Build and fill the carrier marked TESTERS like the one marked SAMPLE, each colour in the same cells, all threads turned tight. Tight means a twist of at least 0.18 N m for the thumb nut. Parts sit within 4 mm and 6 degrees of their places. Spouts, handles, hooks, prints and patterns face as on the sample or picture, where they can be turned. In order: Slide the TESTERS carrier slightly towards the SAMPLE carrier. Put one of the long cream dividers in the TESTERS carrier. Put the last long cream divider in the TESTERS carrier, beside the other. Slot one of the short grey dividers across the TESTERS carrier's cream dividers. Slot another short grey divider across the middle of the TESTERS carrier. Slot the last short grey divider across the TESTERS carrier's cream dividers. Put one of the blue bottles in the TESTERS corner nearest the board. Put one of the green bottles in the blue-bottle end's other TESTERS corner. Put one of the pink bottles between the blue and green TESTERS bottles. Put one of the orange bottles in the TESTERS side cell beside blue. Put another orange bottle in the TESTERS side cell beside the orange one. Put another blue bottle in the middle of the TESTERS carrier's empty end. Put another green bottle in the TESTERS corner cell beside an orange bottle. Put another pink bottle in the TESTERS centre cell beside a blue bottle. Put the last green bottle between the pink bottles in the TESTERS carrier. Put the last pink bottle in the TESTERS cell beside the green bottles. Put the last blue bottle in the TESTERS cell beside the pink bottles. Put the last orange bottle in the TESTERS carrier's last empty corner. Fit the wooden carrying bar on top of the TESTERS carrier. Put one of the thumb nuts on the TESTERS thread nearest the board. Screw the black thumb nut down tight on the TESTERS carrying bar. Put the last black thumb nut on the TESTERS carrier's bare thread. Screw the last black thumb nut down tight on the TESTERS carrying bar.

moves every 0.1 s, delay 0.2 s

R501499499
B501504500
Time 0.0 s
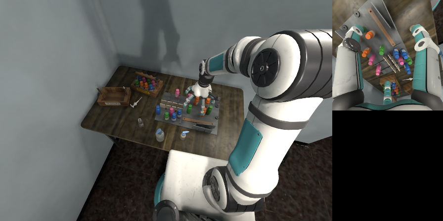C559 R548665368500600500402500520158t500410647i585472647m553573647r447573647l415472647e550535291

B504513500
B508525500
B511538499
B514548499
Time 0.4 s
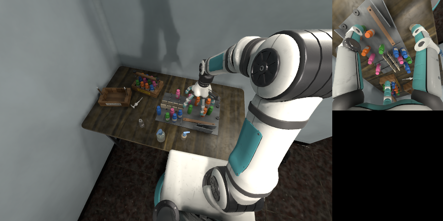C559 R547665369500600500402500520158t500410647i585472647m553573647r447573647l415472647e549535292

B517556499
B518560500
B518561499
B518560499
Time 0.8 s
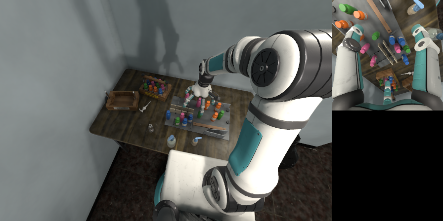C559 R548665368500600500402500520158t500410647i585472647m553573647r447573647l415472647e550535291

B517556499
B514549500
B511539500
B508528500
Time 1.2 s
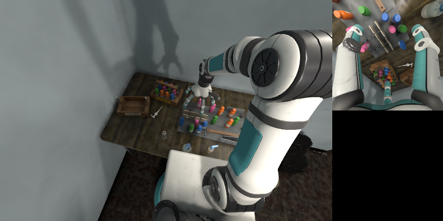C559 R548665368500600500402500520158t500410647i585472647m553573647r447573647l415472647e551535290

B505516500
hold
hold
hold
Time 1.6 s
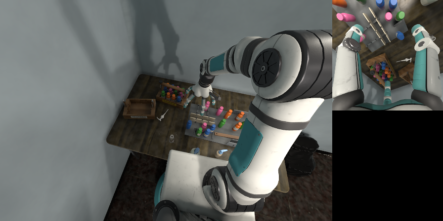C559 R549665368500600500402500520158t500410647i585472647m553573647r447573647l415472647e552535290

hold
hold
hold
hold
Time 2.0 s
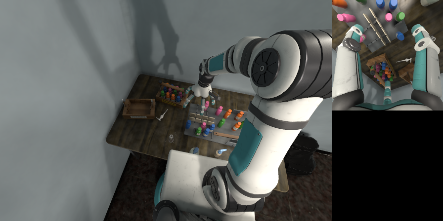C559 R548665368500600500402500520158t500410647i585472647m553573647r447573647l415472647e550535291

hold
R489501502500502500500t500501500i499500500m499499500r501499500l501500500
R475503505500504500500t500505500i495502500m497496500r503496500l505502500
R464504508500509500500t500508500i492503500m495494500r505494500l508503500
